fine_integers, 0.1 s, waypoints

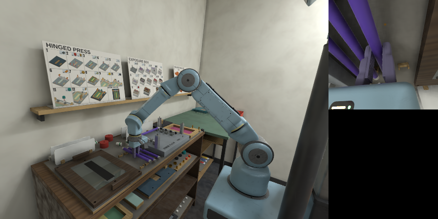R 578 192 840, 0 0 -100, 2 100 0, 14. Base. Camera 63 704 1254, 54 -81 -21, -82 -57 6
57780,19182,84024,-256,-31384,-24,1428,0,0,0

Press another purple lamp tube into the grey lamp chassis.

58513,17521,86988,-1826,-31337,-27,47,5,53,0
